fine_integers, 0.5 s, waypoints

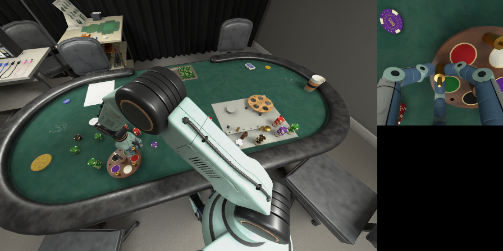R 429 331 823, 1 -1 -100, -25 97 -1, 16, tips 0 -17 144, 13 8 144, -13 8 144. Base. Camera 39 179 1477, 51 -25 -83, -44 -90 0
42946,33118,82318,-3997,31055,-183,1588,0,-1720,14444,1331,783,14388,-1311,764,14394,0,0,0

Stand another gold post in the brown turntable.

42943,33096,82507,-3994,31073,-126,3027,0,-2390,14568,2032,1202,14605,-1940,1140,14597,13,-10,1
